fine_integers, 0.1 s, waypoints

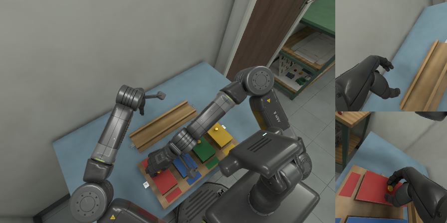R 364 166 871, -1 2 -100, 25 97 2, 27, tips 15 26 124, 24 67 126, 6 67 126, -10 41 63, -22 40 57. L 621 80 977, 0 1 -100, -87 48 1, 59, tips 15 -10 125, 24 -84 126, 6 -84 125, -10 -40 66, -22 -39 59. Base. Camera 206 227 1586, 45 -31 -84, -58 -81 -1
36433,16595,87076,-3963,-31080,-262,2668,1505,2552,12416,2412,6706,12553,606,6734,12576,-1016,4124,6289,-2193,4026,5736,62130,7974,97673,15948,-27058,-121,5948,1475,-961,12471,2377,-8370,12581,640,-8448,12524,-964,-3997,6554,-2163,-3898,5947,0,0,0

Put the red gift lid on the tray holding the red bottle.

36505,16596,87466,-3944,-31066,-307,2801,1508,2372,12432,2413,6726,12554,603,6806,12577,-1016,4124,6489,-2159,4031,5733,62136,7959,97662,15951,-27064,-141,5922,1480,-951,12471,2375,-8390,12581,637,-8467,12527,-965,-3996,6565,-2147,-3900,5955,-34,25,1
